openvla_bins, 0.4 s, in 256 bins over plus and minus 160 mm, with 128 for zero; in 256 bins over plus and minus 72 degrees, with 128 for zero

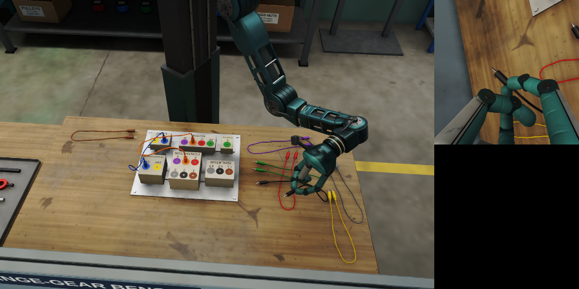R 233 132 1021, -52 77 36, 63 7 77, 15, tips 0 29 105, 8 5 148, -7 4 148. Base. Camera 1866, 0 -63 -77

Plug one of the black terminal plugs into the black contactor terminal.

153 92 112 127 126 127 1 128 128 128 128 128 128 128 128 128 128 128 128
